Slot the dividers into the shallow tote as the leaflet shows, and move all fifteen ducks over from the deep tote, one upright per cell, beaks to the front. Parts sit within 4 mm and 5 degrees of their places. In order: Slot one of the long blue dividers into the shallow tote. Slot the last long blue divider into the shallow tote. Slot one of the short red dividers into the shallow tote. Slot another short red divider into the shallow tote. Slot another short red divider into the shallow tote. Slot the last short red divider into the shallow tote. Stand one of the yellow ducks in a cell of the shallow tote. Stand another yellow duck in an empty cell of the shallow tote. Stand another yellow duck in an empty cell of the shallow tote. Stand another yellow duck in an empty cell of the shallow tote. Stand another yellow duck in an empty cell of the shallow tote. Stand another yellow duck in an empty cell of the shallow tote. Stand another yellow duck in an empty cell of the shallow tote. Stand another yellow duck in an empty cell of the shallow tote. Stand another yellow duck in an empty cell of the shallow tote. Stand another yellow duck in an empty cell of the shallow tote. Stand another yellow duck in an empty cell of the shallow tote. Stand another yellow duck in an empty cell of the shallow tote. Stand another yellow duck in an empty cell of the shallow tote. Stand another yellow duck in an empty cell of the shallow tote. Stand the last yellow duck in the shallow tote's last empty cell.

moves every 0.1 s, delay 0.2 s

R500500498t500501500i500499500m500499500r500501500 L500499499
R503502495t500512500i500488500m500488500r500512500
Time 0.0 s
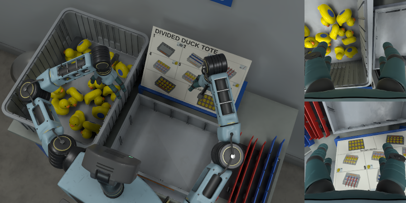C566 R547846415500600500415500552112t519434631i519566631m481566631r481434631e557818344 L449860430500600500586500448112t519566631i519434631m481434631r481566631e382838410

R508505491e511500491
R517511482500499500500t500511500i500489500m500489500r500511500e523497482
R526517473500498500500t500510499i500490499m500490499r500510499e534497469 L501499498
R535524463500498500500t500511500i500490500m500490500r500510500e541502461
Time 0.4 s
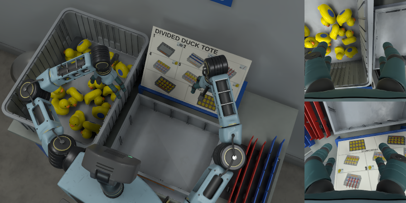C566 R550848413500600500414500552093t519446631i519555632m481555632r481445632e561818341 L448860430500600500586500448112t519566631i519434631m481434631r481566631e382838410

R541529456500497501500t500511500i500489500m500489500r500511500e543509455
R544532452t500512500i500489500m500489500r500511500
R545532451499497501500t500512500i500489500m500489500r500511500
R546533451499497500500t500512500i500489500m500489500r500511500
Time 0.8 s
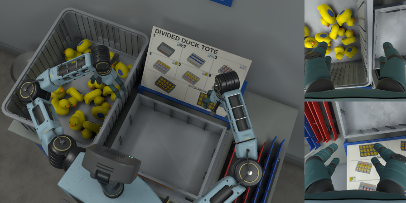C566 R562857399500600501413500549068t519459631i519543631m481543631r481457631e575820325 L449860430500600500586500448112t519566631i519434631m481434631r481566631e382837410

R546533452499497500500t500512500i500489500m500489500r500511500
R546533452499497500500t500512500i500488500m500488500r500512500
R545532452499497500500t500512500i500488500m500488500r500512500
R545532452499497500500t500512500i500487500m500487500r500513500
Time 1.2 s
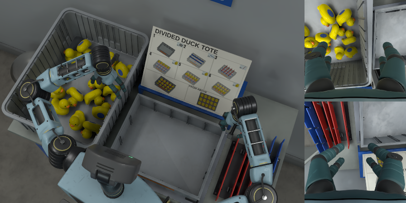C566 R579871380500600501411500545038t519475631i519529632m481529632r481471632e584826306 L449860430500600500586500448112t519566631i519434631m481434631r481566631e382837410

R545532452500497500500t500506500i500487500m500487500r500513500
R545533452500497500500t500505500i500494500m500494500r500506500
R545533452500497500500i500494500m500494500r500506500
R542533455499497500500t500506499i500494498m500494498r500506498
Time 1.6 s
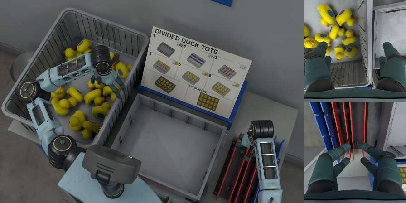C566 R593881365500600501409499542018t519484631i519518632m481518632r481482632e586831288 L449860430500600500586500448112t519566631i519434631m481434631r481566631e382837410

R538532459t500501499i500497499m500497499r500503499
R530529468499498499500i500499500m500499500r500501500
R520524478t500498500
R510516488500499499500
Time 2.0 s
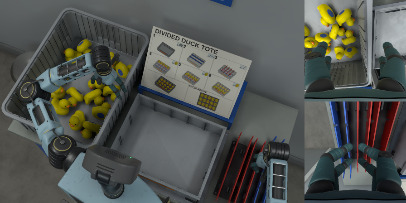C566 R606892350499600500408499540011t519487630i519514631m481514631r481486631e585833277 L449860430500600500586500448112t519566631i519434631m481434631r481566631e382837410

R504508494
hold
hold
hold
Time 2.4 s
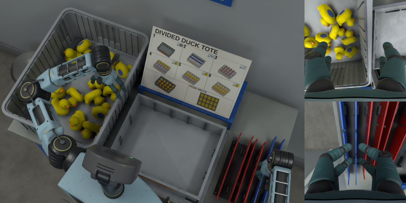C566 R609897347500600500408500539013t519486631i519515631m481515631r481485631e584834275 L449860430500600500586500448112t519566631i519434631m481434631r481566631e382837410

hold
hold
hold
R498499499
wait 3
R499507500
R499516501
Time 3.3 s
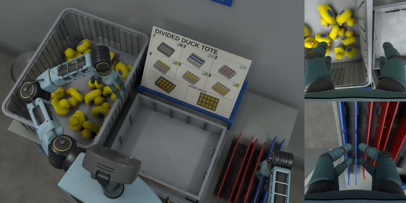C566 R609896347500600500408500539013t519486631i519515631m481515631r481485631e584834275 L449860430500600500586500448112t519566631i519434631m481434631r481566631e382837410

R499527501
R499533501
R498531500
R498525500
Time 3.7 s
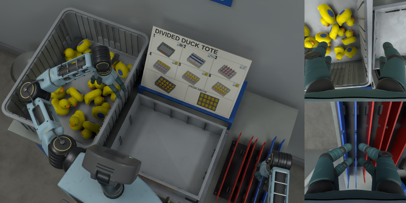C566 R609904348500600500408500539013t519486631i519515631m481515631r481485631e585836276 L449860430500600500586500448112t519566631i519434631m481434631r481566631e382837410

R499517499
R499511499
hold
R499502500
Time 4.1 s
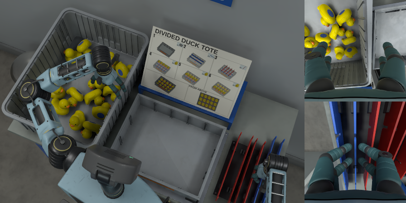C566 R608912348500600500408500539013t519486631i519515631m481515631r481485631e585837277 L449860430500600500586500448112t519566631i519434631m481434631r481566631e382837410

hold
hold
hold
Rt500504501i500494500m500494500r500506500
